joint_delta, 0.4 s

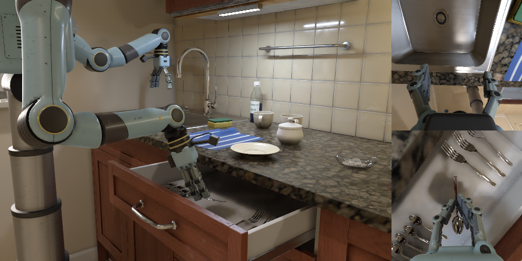R joints -15 19 108 -2 -78 -123, 340 -401 63, 26 -31 -92, -77 -64 0, 5. L joints 53 0 62 0 -114 0, 614 241 306, 0 0 -100, 0 -100 0, 104. Torso joints 582. Camera -213 -1089 418, 60 78 -19, 79 -61 0

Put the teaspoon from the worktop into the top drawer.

R508475425478570496495
